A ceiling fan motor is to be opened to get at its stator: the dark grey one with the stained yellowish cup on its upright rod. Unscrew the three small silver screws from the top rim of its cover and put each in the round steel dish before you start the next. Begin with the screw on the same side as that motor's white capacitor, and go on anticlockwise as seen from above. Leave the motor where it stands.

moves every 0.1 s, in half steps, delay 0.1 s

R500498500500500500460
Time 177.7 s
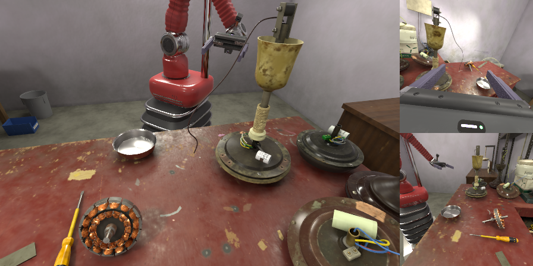C535 R521546446468515406405493532128

R503498496499502494460
R510496490496506487460
R515496484494510479500
R518496481493512472460
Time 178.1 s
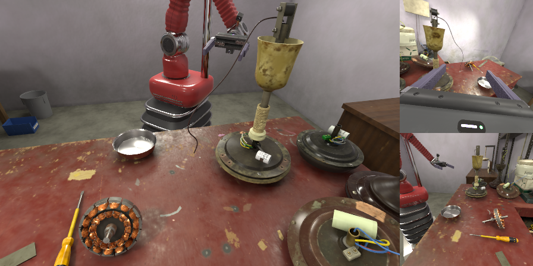C535 R523546444466515407406502535116

R518498477492514466460
R521500475490516464460
R523502473490516464460
R523502473490516466460
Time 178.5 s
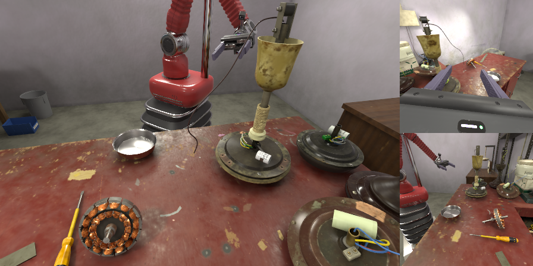C535 R526546439460518410413523543084

R521502475490516466460
R521502475490516466460
R522504475488516465460
R522506475488516465464
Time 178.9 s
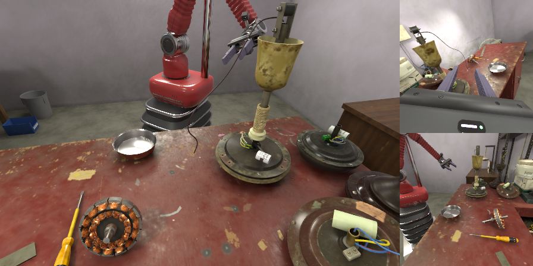C535 R531547433454522414429550550044

R520508477488516465500
R520508477488516465500
R522508477487518467500
R522508475487518467500
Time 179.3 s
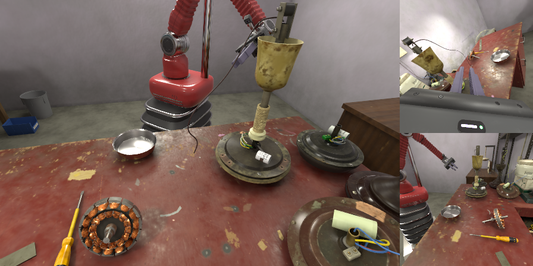C535 R535549429450527418450569553017

R521510475487518467500
R520510477488516465500
R522512477485518467500
R522512477485518467500
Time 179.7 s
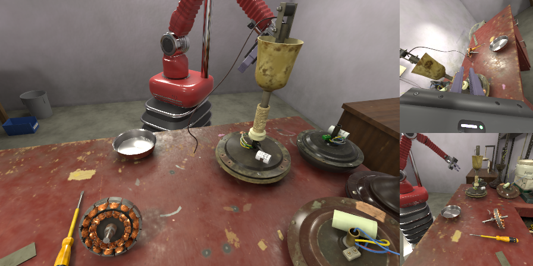C535 R539551424447531421472581551017

R522514477487518467500
R522512477487518467500
R522514477485520467500
R520516477485520469500
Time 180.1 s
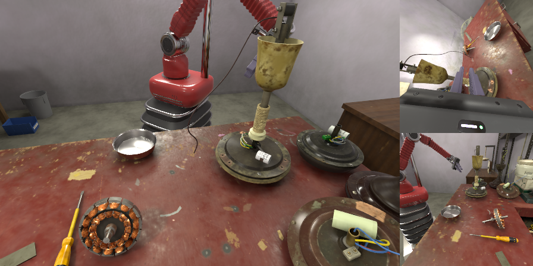C535 R544555420444536425498589545017

R520516479485518469500
R522516479485518469500
R522516479485520467500
R522516479487520469500
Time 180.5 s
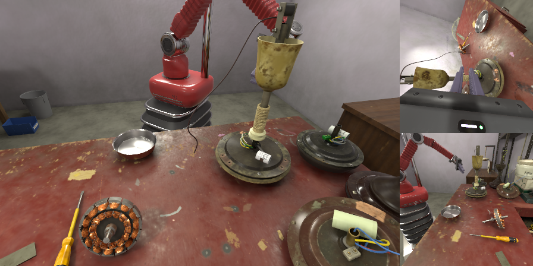C535 R548559415443542430528591532017

R522518479487520469500
R522520479485522469500
R520518479485522469500
R520520479485522469500
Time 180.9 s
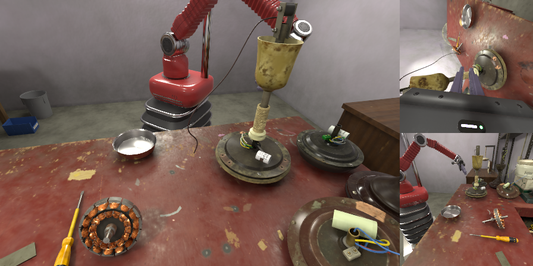C535 R552563411442547434548586519017

R522520479485522469500
R522520479485522471500
R521520481487522471500
R520520481487522471500
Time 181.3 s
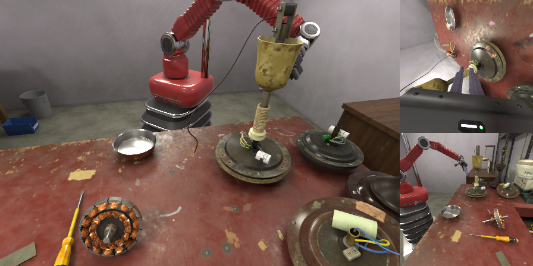C535 R557568406442554438569573499017

R521522481485522471500
R521522481485524471500
R521522481487524471500
R520522481487524471500
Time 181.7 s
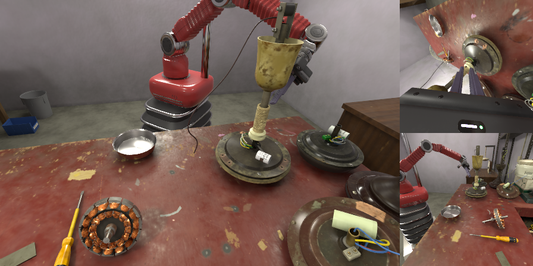C535 R561572402444559442580556479017

R521522481487524471500
R521522483487524471500
R521524483487524471500
R520522481487526471500
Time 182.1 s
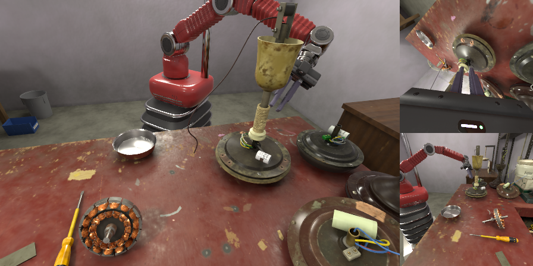C535 R565577399447565446584536460017

R520522481487526471500
R519522483486526473500
R521522485486526473500
R521524485488526474500
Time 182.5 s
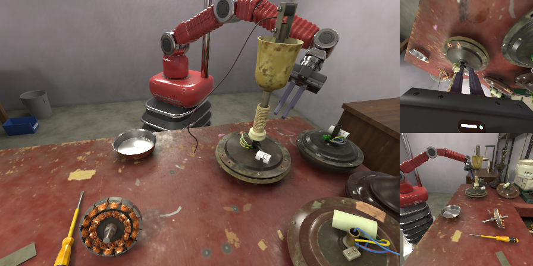C535 R569583395450570450580516442017

R517532483490524476500
R509548483491518480500
R501556484494512487500
R496552487
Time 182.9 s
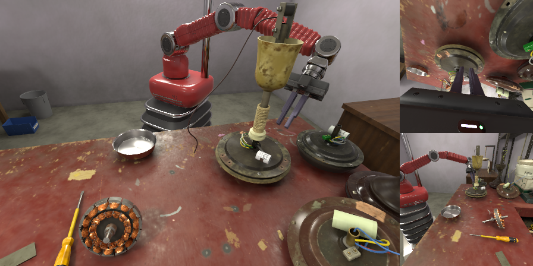C535 R571592392453574452572501431017

R495538493
hold
R500502500
R500498500
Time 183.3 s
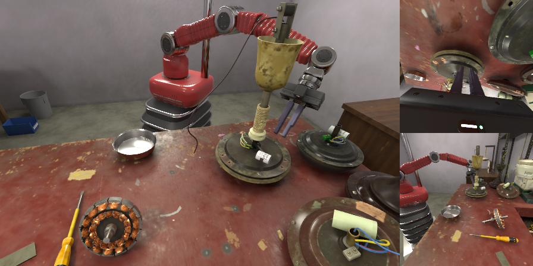C535 R570597391453574452572500431017

hold
hold
hold
hold
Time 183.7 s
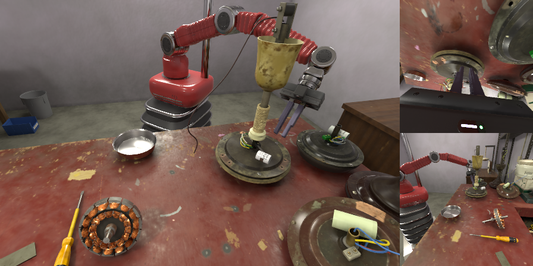C535 R570597391454574452572500431017

hold
hold
R495512493
R488526486
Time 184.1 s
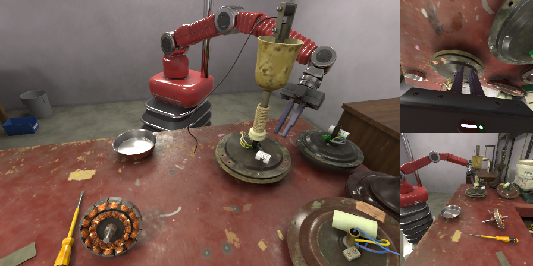C535 R570597391454574452572500431017

R490528486
R497518493
R500512500
R498510500
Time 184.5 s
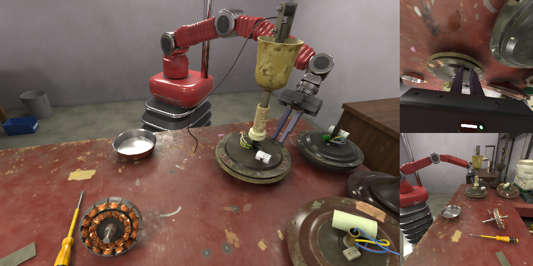C535 R569603389453574452572500431017

R500506500
R500506500
hold
hold
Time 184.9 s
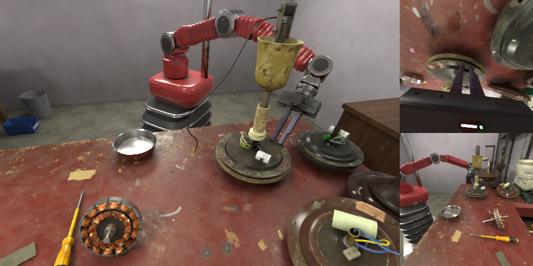C535 R569603389453574452572500431017

hold
hold
hold
hold
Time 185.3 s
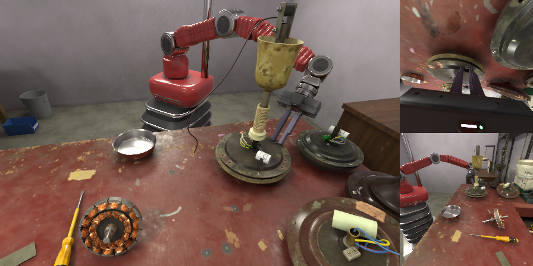C535 R569603389453574452572500431017

hold
R500504502
R497506504500498500500
R497506508500494500500
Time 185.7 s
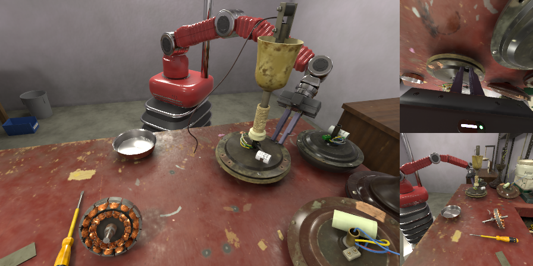C535 R569603389453574451572500431017

R494506513502492500500
R489506518502490500500
R486506522502490500500
R481506525502486500500
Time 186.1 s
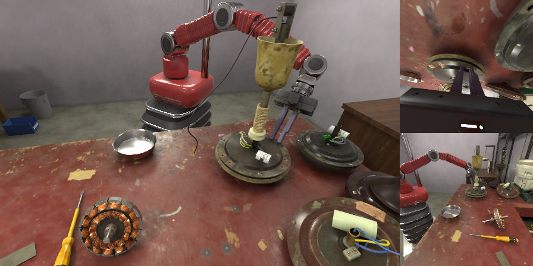C535 R567603391457574447577499436017

R479506527502484500500
R475506528502482500500
R473506528504482501500
R469506527504482501500
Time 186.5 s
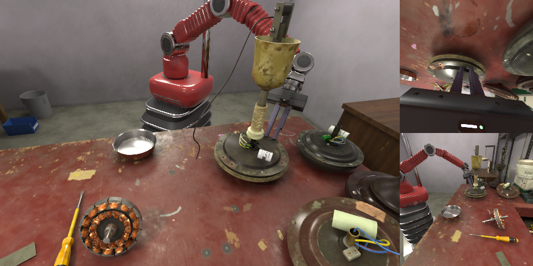C535 R564603396465574442585499447017

R467506525502482500500
R464506522502484500500
R462506518502484502500
R461506516504482503500
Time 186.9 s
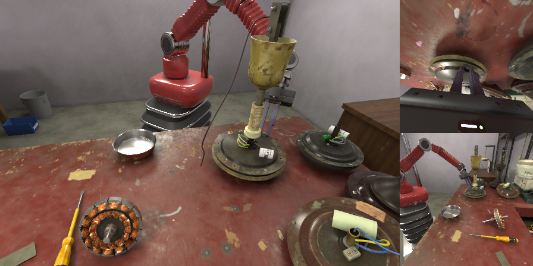C535 R559603400473574438591499459018

R461506514504482503500
R458506511502482502500
R458506509502482502500
R456506507502482502500
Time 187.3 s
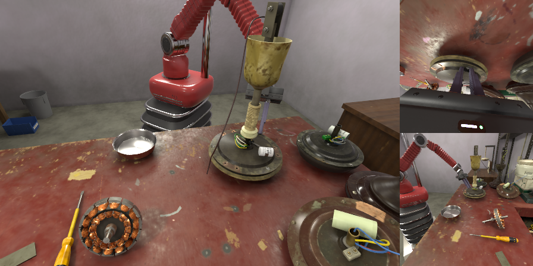C535 R553603402483574435596499473018

R457506503502484502500
R454506498501484504500
R456506496501484504500
R458506495502482502500
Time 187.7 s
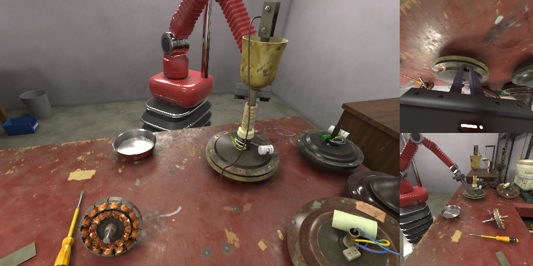C535 R546603403491574433599499486017

R461506493502482502500
R459506489502482502500
R462506487502482502500
R464506486500482502500
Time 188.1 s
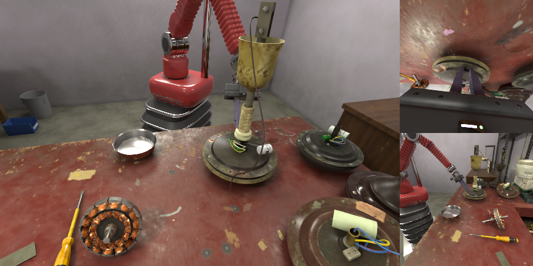C535 R539603401500574433600499500017

R468506484500484502500
R470506485500486502500
R474506485500488502500
R480506486502490502500
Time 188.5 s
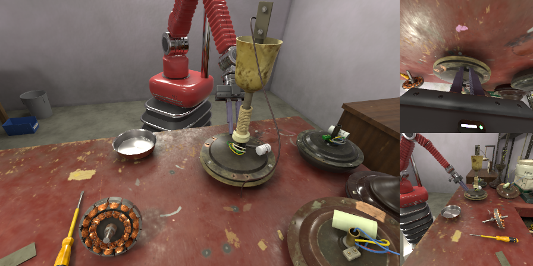C535 R534603399508574433599500511017

R484506489502492500500
R487506492500494500500
R491506494
R493506495
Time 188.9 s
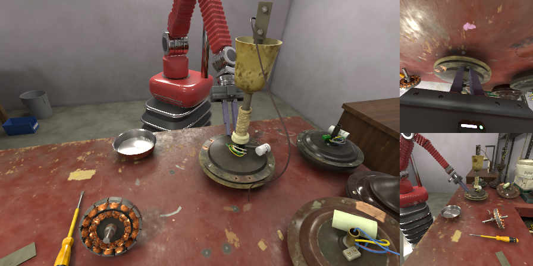C535 R532603398511574434599499516017

hold
hold
hold
hold
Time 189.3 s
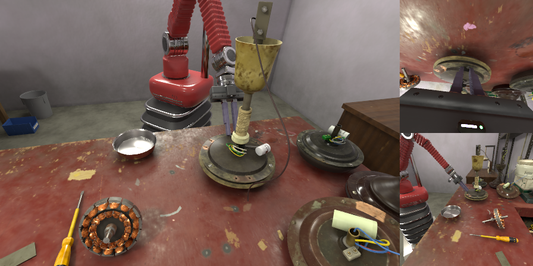C535 R532603398511574434599499516017

hold
hold
hold
R487506494
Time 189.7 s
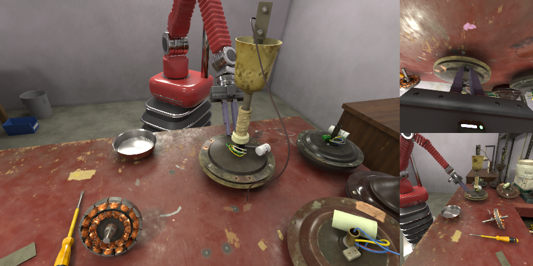C535 R532603398511574434599499516017

R481506495
R472506495500506502500
R470506499502506502500
R464506500502508502500
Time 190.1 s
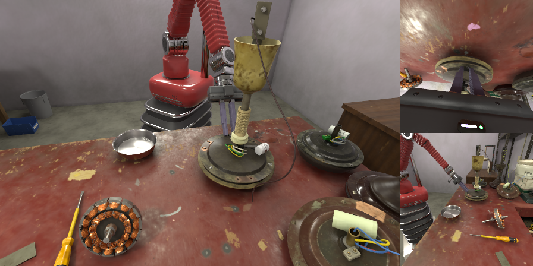C535 R529603397510574433599500514017

R460506499502508500500
R460506497500510500500
R458506495
R466506494502508502500
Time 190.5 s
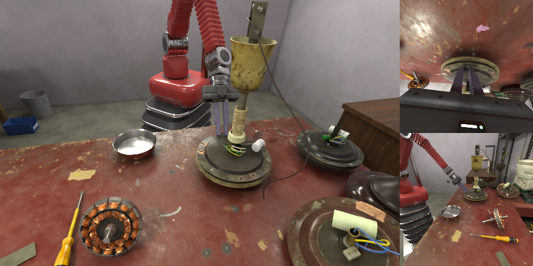C535 R523603396507574433600499510017

R468506495
R476506496502506502500
R482504497
R494500501
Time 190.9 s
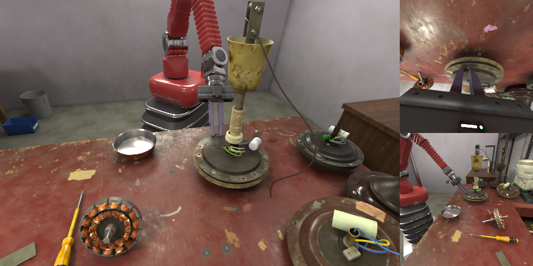C535 R518602396506574433600499507017

R501504494500500500500
R500500498500500500500
hold
R500500500
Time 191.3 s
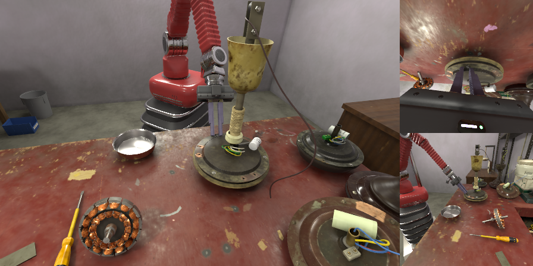C535 R518603395506574433600499507017

hold
hold
hold
R500494502500500500509
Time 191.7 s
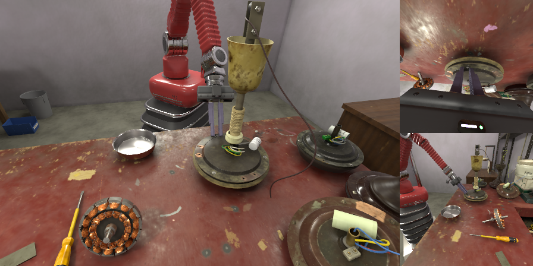C535 R518603395506574433600499507017

R498474510
R493450515
R478434508499502504500
R461436491499506506500
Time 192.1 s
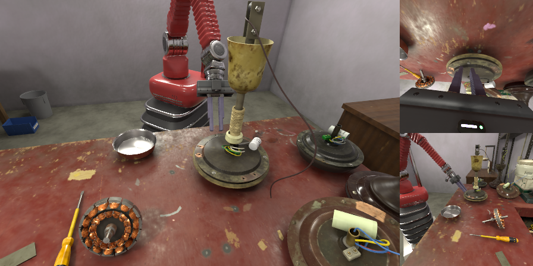C535 R516595397505574433600500507026

R444454460498510510500
R435474430498512512500
R427490414500512512500
R425490414500512512500
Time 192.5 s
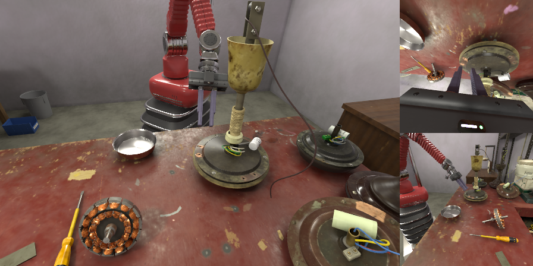C535 R504589385495573432600507499026

R421492419500512512500
R418496425502510513500
R413500428506510511500
R413504430508510510500
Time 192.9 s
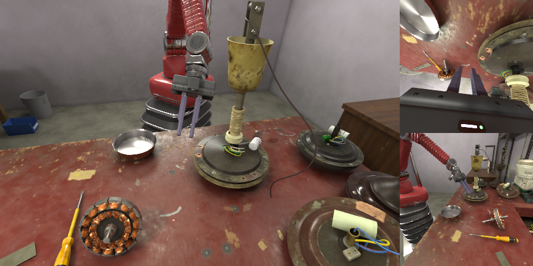C535 R487589369484574435599515492026

R410508434509508508500
R409512440509506506500
R408516444512504502500
R408518444512502500500
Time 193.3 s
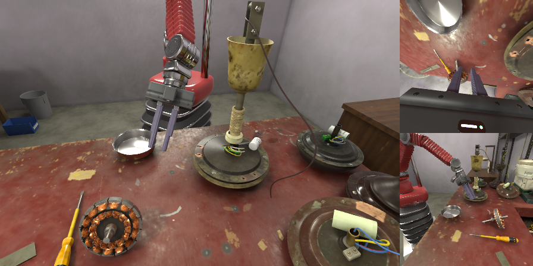C535 R468592357478578442598519489026

R408520446513500498500
R410522448513496496500
R412524448512490492500
R414522447508484487500
